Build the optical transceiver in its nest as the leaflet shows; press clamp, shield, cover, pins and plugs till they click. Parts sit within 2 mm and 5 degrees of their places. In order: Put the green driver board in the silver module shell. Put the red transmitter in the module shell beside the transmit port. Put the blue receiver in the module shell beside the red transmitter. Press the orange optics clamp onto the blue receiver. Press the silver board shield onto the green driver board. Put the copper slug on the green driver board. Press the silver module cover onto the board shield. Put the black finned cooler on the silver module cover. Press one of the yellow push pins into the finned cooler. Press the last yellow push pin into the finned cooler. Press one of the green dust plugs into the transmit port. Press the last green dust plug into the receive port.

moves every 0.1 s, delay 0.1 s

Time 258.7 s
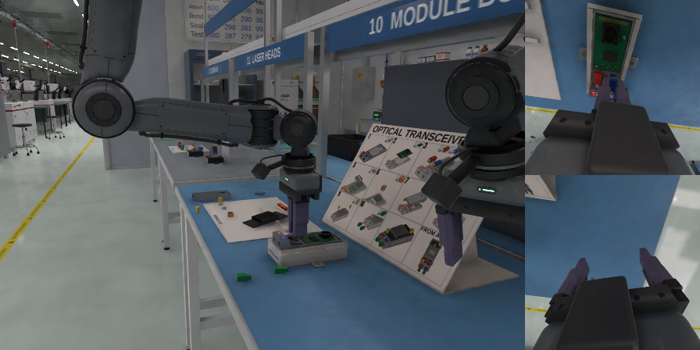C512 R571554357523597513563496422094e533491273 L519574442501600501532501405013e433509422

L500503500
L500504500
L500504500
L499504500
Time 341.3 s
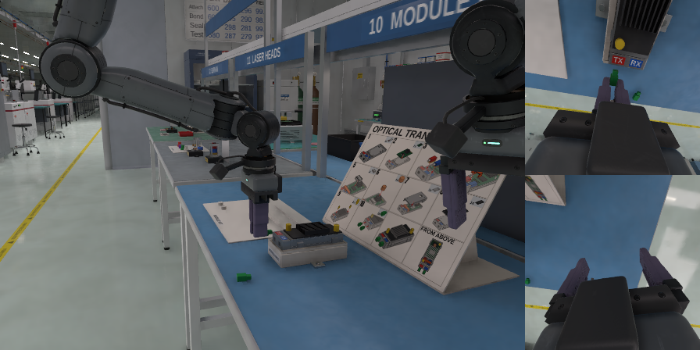C512 R571542357523597513563496422094e532479273 L499576442500600501533501406012e417491433

L500505500e502500504
L500504500
L500503500
hold
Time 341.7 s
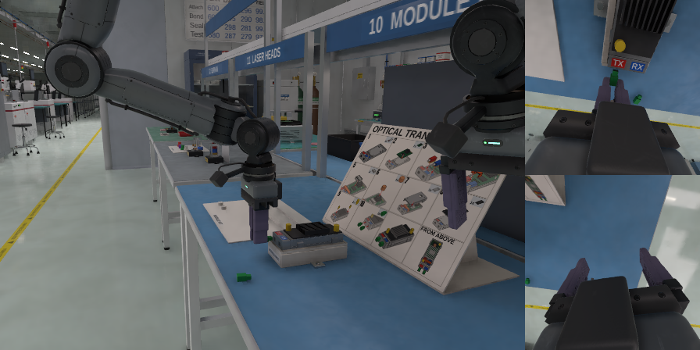C512 R571542358523597513563496422094e532479273 L499578442500600501533501406012e417491435

hold
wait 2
L501500500
L503501500
L504501501
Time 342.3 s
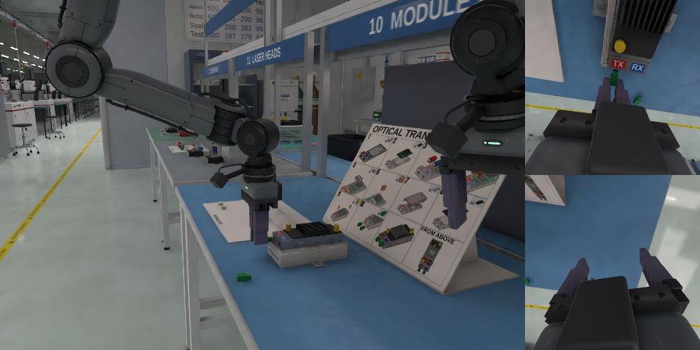C512 R571542358523597513563496422094e532479273 L499579442500600501533501406012e418492435

L504500501
L504500501
L505500502
L506500502499500499500
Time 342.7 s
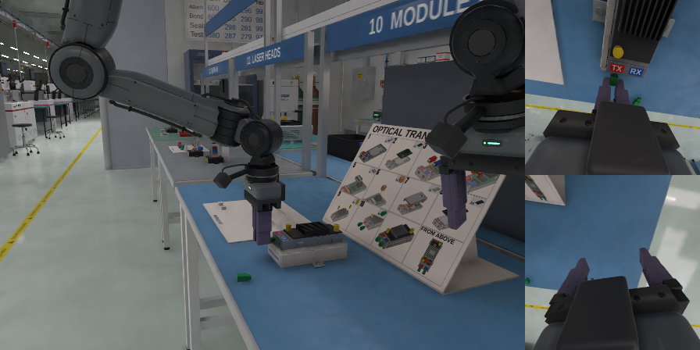C512 R571542357523597513563496422094e532479273 L501579443500600501533501406012e419492435

L507500502
L508500503
L510500503501499498500
L511500503
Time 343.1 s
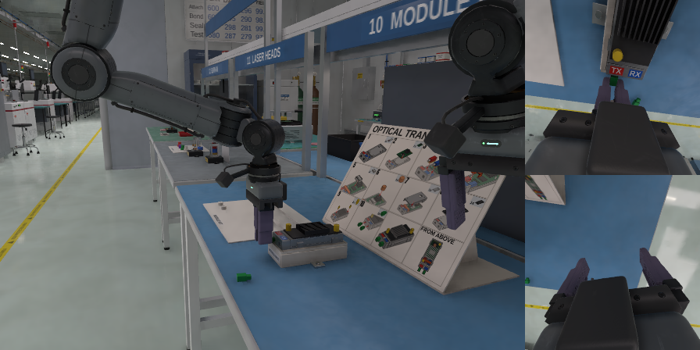C512 R570542357523597513563496423094e532479273 L502579443500600500533500406012e420493434

L512500504501500497500
L509500503
hold
hold
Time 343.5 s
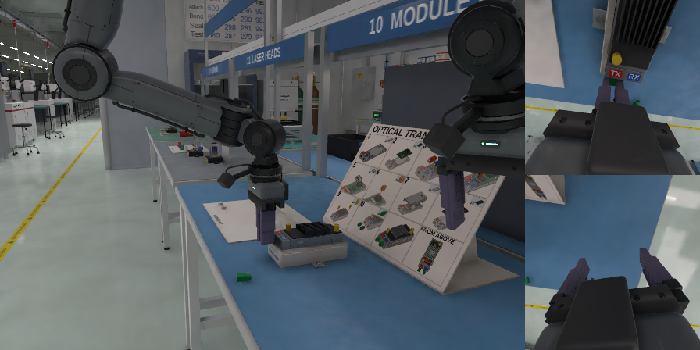C512 R570542357523597513563496422094e532479273 L503579444501600501533500406012e421493435

L505500501500500499500
L501500500500500500510
L500500500500500500505
hold
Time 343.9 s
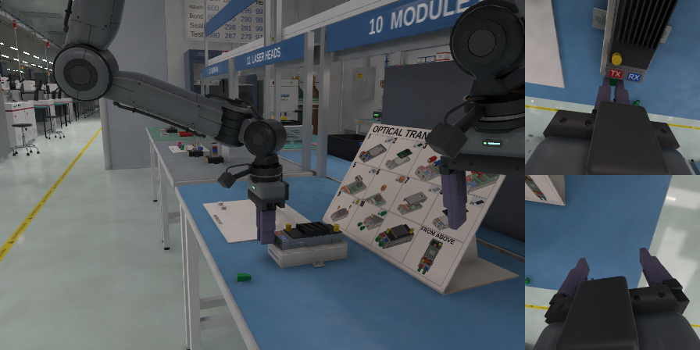C512 R571542357523597513563496422094e532479273 L502579444500600500533500406012e420493434

hold
hold
hold
hold
hold
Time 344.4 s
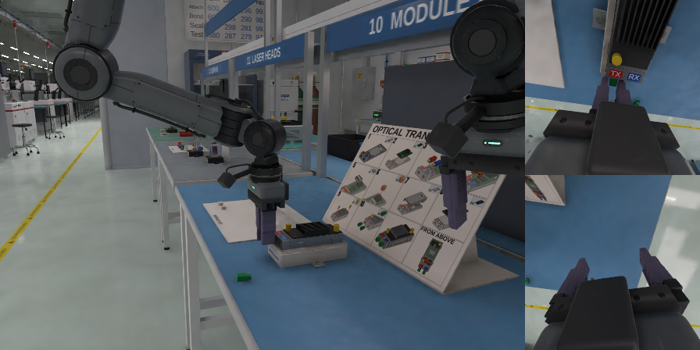C512 R571542358523597513563496422094e532479273 L503579444501600500533500406017e420493435

L500494500
L499486498
L497476493500501500500
L493470486500503500500
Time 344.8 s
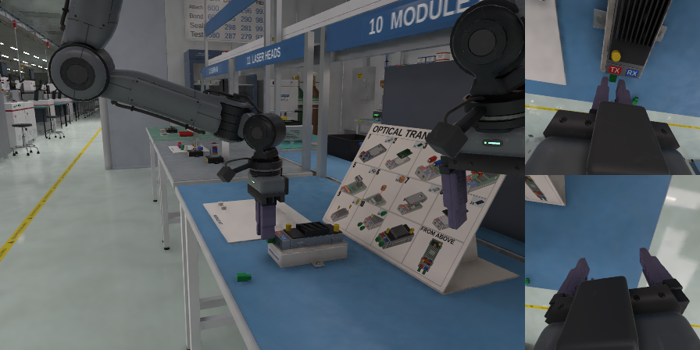C512 R571542358523597513563496422094e532479273 L502575443501600501533500406017e420493433

L484476471500506500500
L477489458500508501512
L476507455500509501500
L480521461499509500500
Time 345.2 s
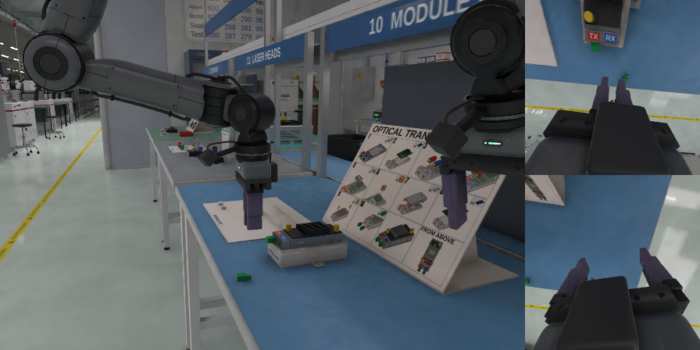C512 R570542357523597513563496422094e532479273 L494568426501600500522500402017e410488436

L486529476499507500500
L492531488500504500500
L498524496500502500500
L500515500
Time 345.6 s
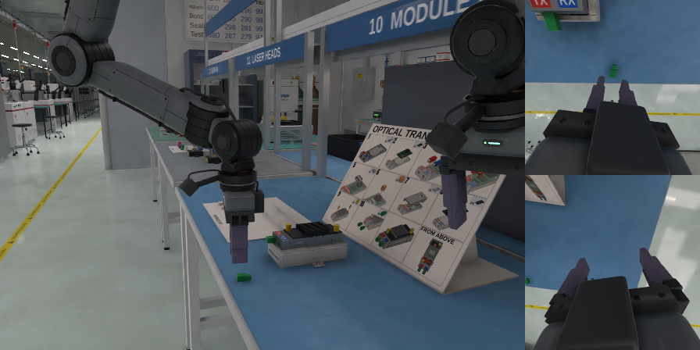C512 R571542358523597513563496422094e532479273 L490580419500600501515501401029e414487448

L500507499
hold
L500501500
hold
